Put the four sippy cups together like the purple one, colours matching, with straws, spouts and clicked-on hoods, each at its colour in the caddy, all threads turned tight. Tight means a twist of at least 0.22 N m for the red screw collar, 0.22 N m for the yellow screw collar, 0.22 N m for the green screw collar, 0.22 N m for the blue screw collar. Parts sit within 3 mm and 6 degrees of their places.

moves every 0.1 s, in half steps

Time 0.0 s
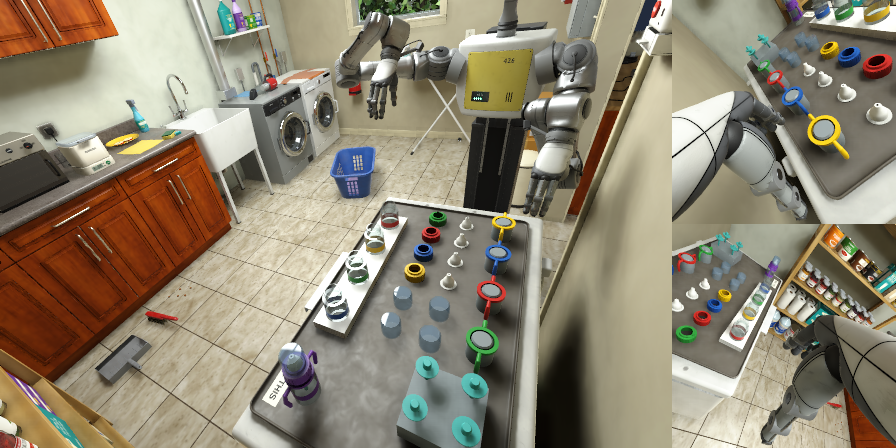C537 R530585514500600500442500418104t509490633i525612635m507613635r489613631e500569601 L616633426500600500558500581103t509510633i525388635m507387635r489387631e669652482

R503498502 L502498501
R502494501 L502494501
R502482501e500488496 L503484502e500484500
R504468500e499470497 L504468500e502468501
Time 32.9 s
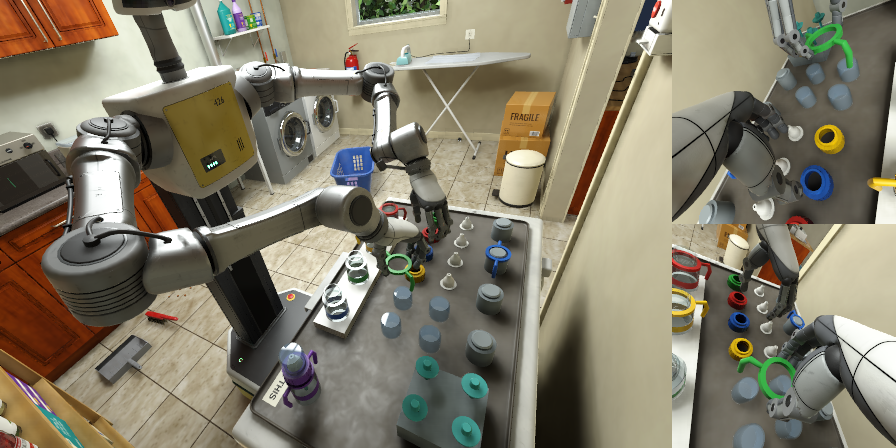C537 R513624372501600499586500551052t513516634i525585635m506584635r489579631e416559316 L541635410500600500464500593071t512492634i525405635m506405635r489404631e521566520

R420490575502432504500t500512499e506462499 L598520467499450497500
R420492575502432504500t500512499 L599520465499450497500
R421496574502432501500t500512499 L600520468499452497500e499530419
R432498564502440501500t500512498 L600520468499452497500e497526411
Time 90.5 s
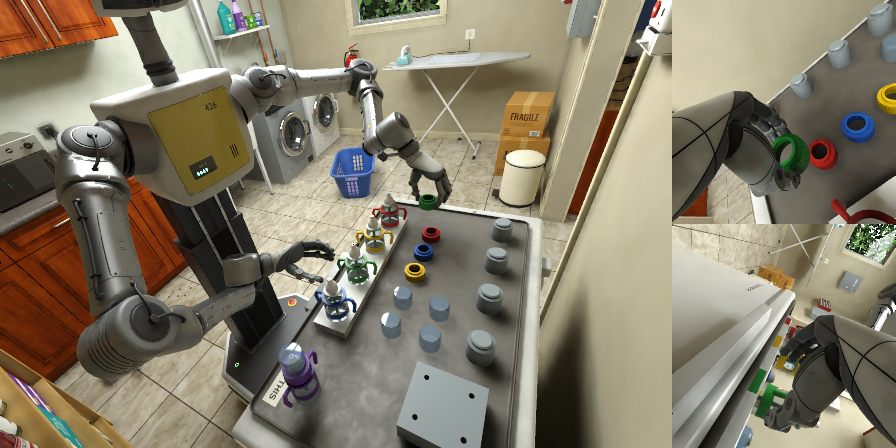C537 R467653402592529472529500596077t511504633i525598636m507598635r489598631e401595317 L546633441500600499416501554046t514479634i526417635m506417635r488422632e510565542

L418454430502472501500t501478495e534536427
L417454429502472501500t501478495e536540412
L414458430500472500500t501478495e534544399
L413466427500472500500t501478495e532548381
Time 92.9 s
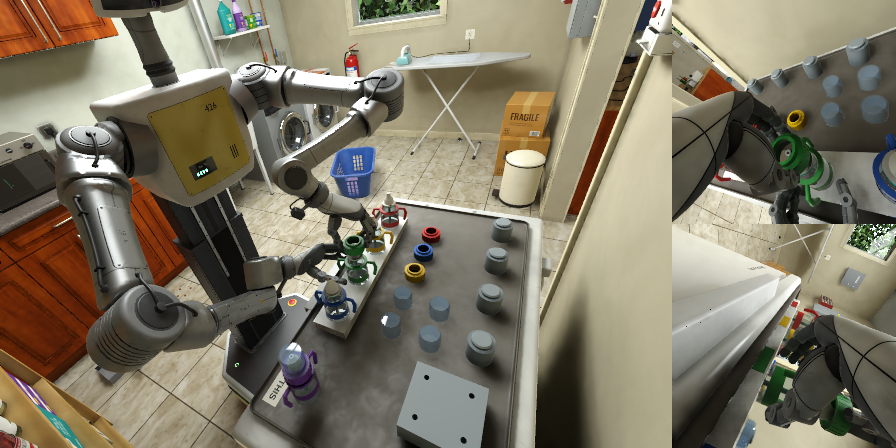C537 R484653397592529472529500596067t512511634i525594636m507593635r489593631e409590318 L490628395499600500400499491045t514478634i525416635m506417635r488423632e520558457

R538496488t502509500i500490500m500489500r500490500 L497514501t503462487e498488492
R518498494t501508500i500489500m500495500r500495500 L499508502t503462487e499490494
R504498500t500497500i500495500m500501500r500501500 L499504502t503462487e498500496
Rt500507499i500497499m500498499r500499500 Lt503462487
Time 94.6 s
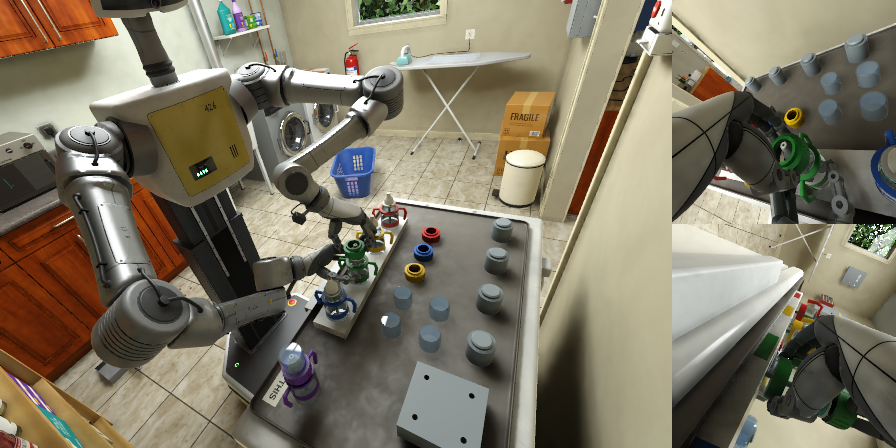C537 R489653395592529472529500596050t513518634i525584635m506584635r489585631e411588318 L490631395499600500400499491045t514478634i525416635m506417635r488423632e520557456

Rt503537490 L500498500t502462487
Rt503536490m500488497 L503498495t502462487
Rt503536490 L503500495t502462487
Rt503535490i498480496 L499502497t502462487
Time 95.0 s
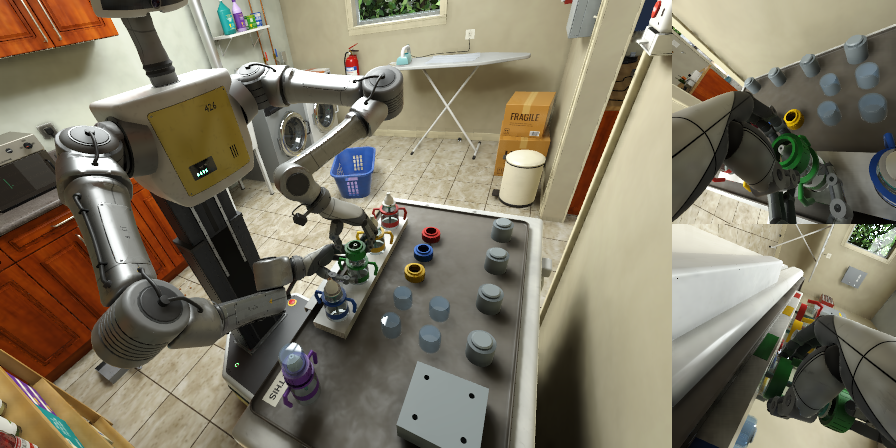C537 R489653395592529472529500596050t513518634i525584635m507584635r489585631e411588318 L491631394499600500400499491045t514478634i525416635m506417635r488423632e520557456

Rt503535490 L498504499t502462487
Rt503535490 L499508502t502462487
Rt503536490 L501512503t502462487
Rt503537489 L499514502t502462487
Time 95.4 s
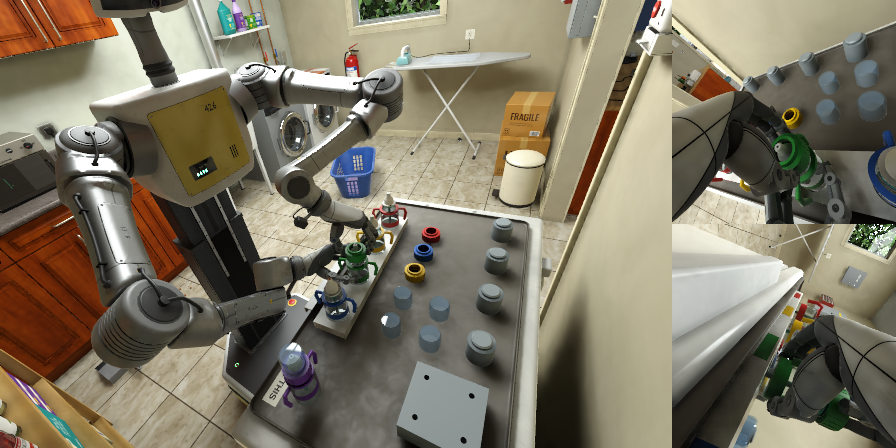C537 R489653395592529472529500596050t513518634i525584635m507584635r489584631e411588318 L491633394499600500400499491045t514478634i525416635m506417635r488423632e520558456

Rt503537489 L499512502t501462487
Rt503537489 L499510502t501462487
R502498501t503537489i499479495 L501510503t501462487
Rt503536490i499479496 Lt501462487m501513497
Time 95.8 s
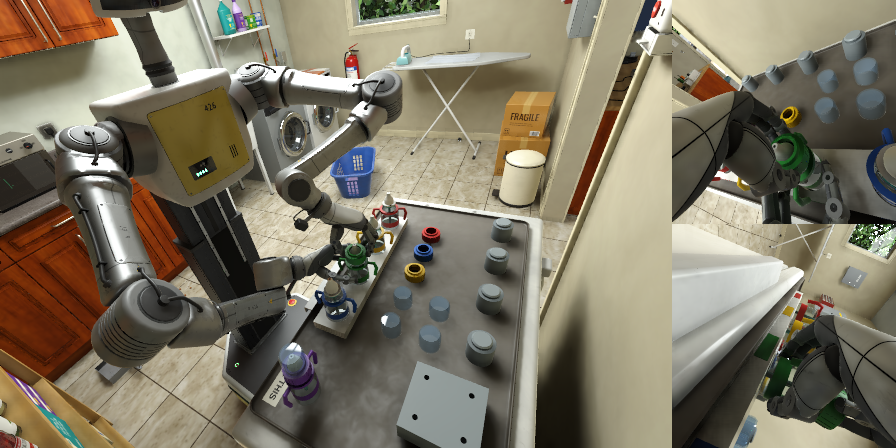C537 R489653395592529472529500596050t513518634i525584635m507584635r489585631e411588318 L490634393499600500400499491045t514478634i525417635m506417634r488423632e520559456

Rt503536490 Lt501462487
Rt503536490 Lt501462487
Rt503536490 Lt501462487
Rt503535490i498480496 L499500502t501462487
Rt503535490 L499492502t501462487
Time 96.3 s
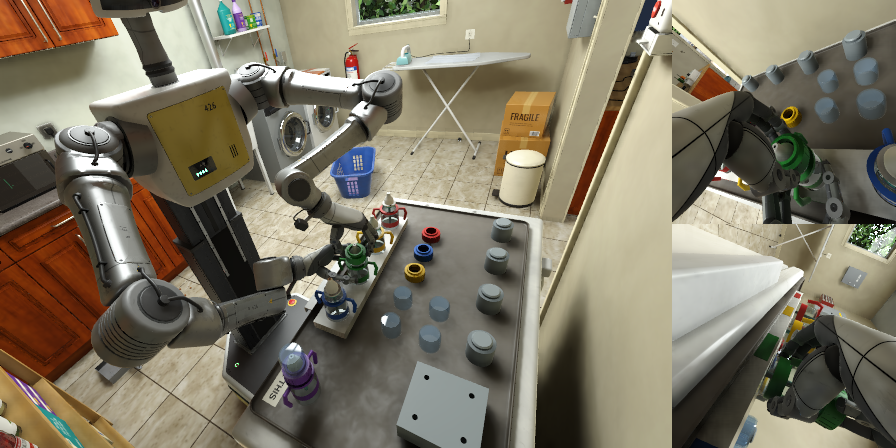C537 R489653395592529472529500596050t513518634i525584635m507584635r489585631e411588318 L490634393499600500400499491045t514478634i525417635m506417635r488423632e520559456

Rt503535490 L501484503t501462487
Rt503536490 L499478502t501462487
Rt503536490i498479496 L498480503t501462487
Rt503536490 L499486502t501462487
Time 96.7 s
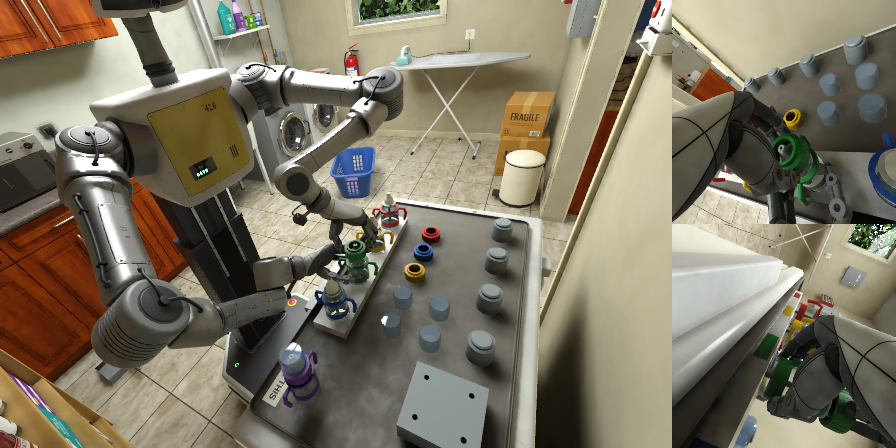C537 R489653395592529472529500596050t513518634i525584635m507584635r489584631e411588318 L490630394499600500400499491045t514478634i525416635m506417635r488423632e520557456

Rt503536490 L499492502t501462487
Rt503536490 Lt501462487
Rt503536490 Lt501462487
Rt503536490 L499498502t501462487
Rt503536490 Lt501462487
Rt503536490 Lt501462487
Rt503536490 L499502502t501462487
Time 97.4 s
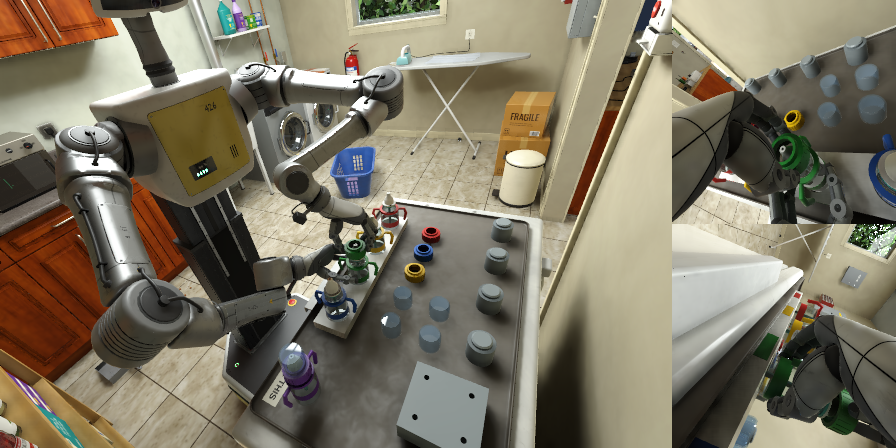C537 R489653395592529472529500596050t513518634i525584635m507584635r489584631e411588318 L491630394499600500400499491045t514478634i525416635m506417635r488423632e520557456

Rt503536490 L498506503t501462487
Rt503536490 L498512503t501462487
Rt503536490 L499516502t500462487e498504496
Rt502536490 L499518502t500462487
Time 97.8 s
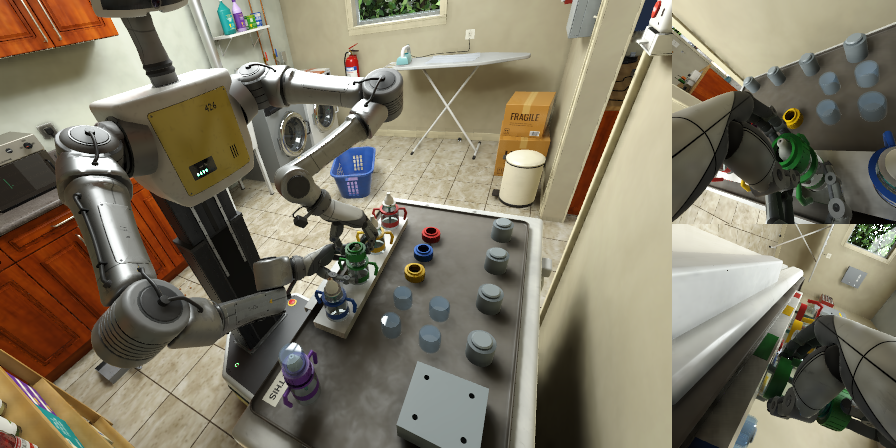C537 R489653395592529472529500596050t513518634i525584635m507584635r489584631e411588318 L491632394499600500400499491045t514478634i525416635m506417635r488423632e520558456

Rt502536490 L499516502t500462487
Rt502536490 L499514502t500462487
Rt502536490 Lt500462487
Rt502536490 L499508502t500462487
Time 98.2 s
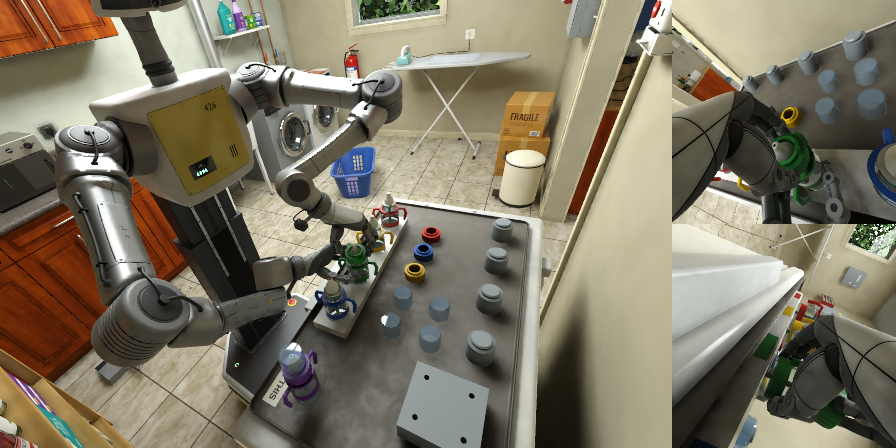C537 R489653395592529472529500596050t513518634i525584635m507584635r489585631e411588318 L490634394500600500400500491045t514478634i525417635m506417634r488423632e520559455

Rt502536490 Lt500462487
Rt502536490i499480496 Lt500462487
Rt502536490 Lt500462487
Rt502536490 L499502502t500462487
Rt502536490 L498492503t500462487m501513498
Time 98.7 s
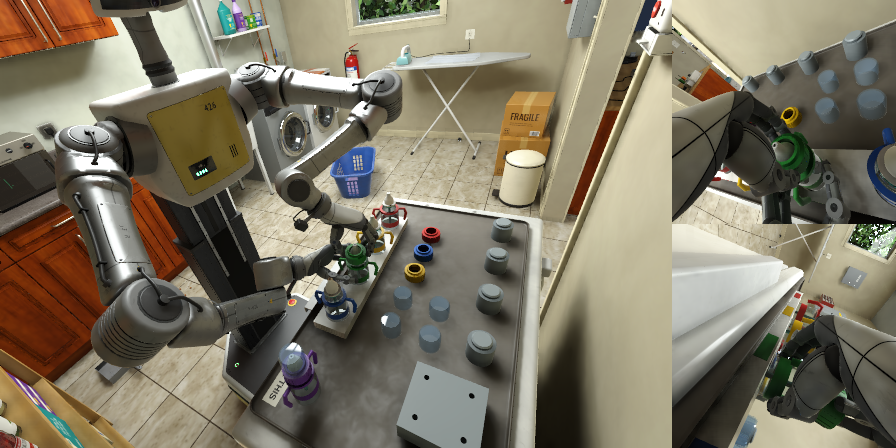C537 R489653395592529472529500596050t513518634i525584635m507584635r489585631e411588318 L490634394500600500400500491045t514478634i525417635m506417634r488423632e520559455

Rt502535490 L499484502t500462487
Rt502535490 L499478502t500462487
Rt502535490 L499480502t500462487
Rt502536490 L499486502t500462487
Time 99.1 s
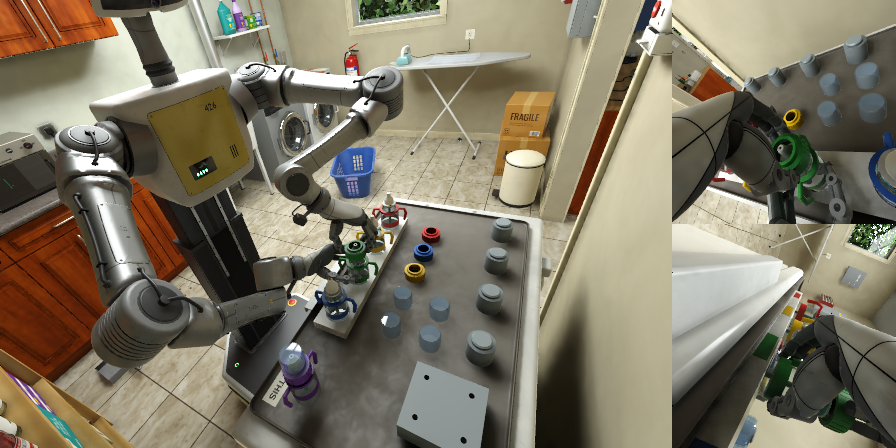C537 R489653395592529472529500596050t513518634i525584635m507584635r489585631e411588318 L490630394499600500400499491045t514478634i526417635m507417635r488423632e520557456

Rt502536490 L499492502t500462487
Rt502536490 Lt500462487
Rt502535490 Lt500462487
Rt502535490 Lt500462487
Rt502536490i498480496 Lt500462487
Rt502536490 Lt500462487
Rt502536490 L498500503t500462487
Rt502536490 L498506503t500462487
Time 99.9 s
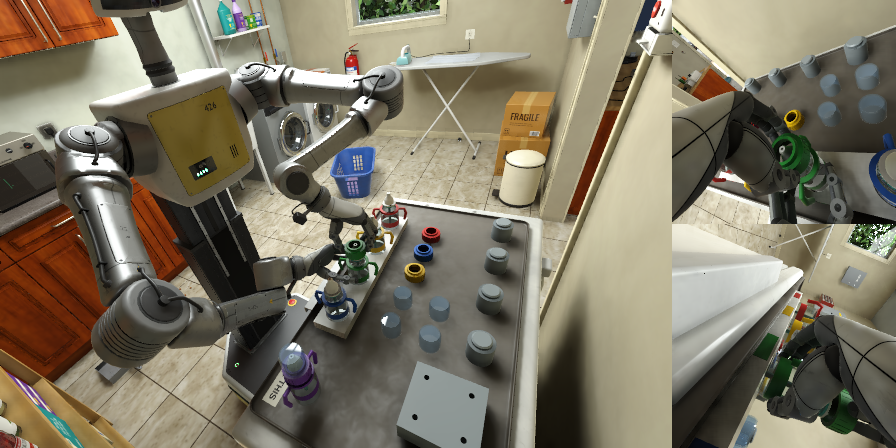C537 R489653395592529472529500596050t513518634i525584635m507584635r489584631e411588318 L490630394499600500400499491045t514478634i526417635m507417635r488423632e520557456

Rt502536490 L498512503t500462487
Rt502536490 L499516502t500462487
Rt502536490 L499516502t500462487
Rt502536490 L499516502t500462487
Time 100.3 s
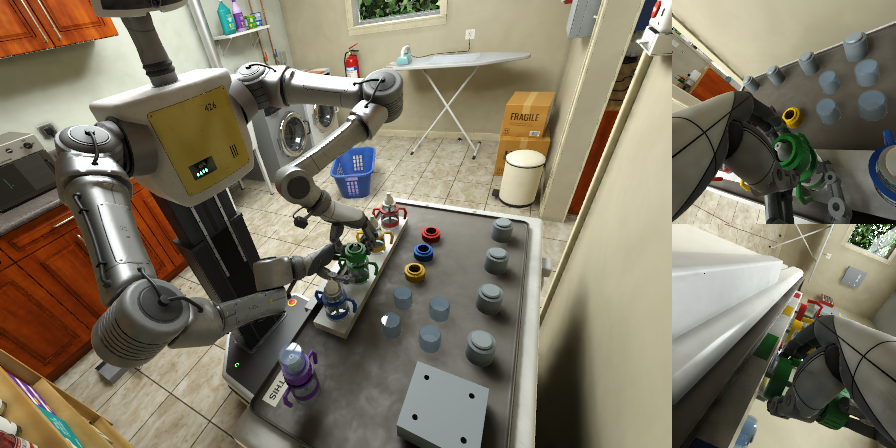C537 R489653395592529472529500596050t513518634i525584635m507584635r489585631e411588318 L490633394499600500400499491045t514478634i526417635m507417635r488423632e520559456

Rt502536490 L499512502t500462487
Rt502536490 L498510503t500462487
Rt502536490 Lt500462487
Rt502536490 Lt500462487
